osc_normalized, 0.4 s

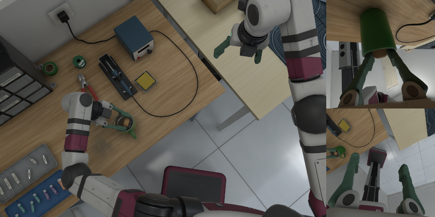R 526 43 413, 0 0 -100, 0 -100 0, 100. L 340 383 104, -8 -71 -70, 99 -10 0, 35. Camera 185 207 1089, 23 3 -97, 14 -99 0

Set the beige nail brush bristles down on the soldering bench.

[0.000, 0.000, 0.000, 0.000, 0.000, 0.000, -1.00, 0.002, -0.005, 0.020, 0.000, 0.000, 0.000, 0.46]
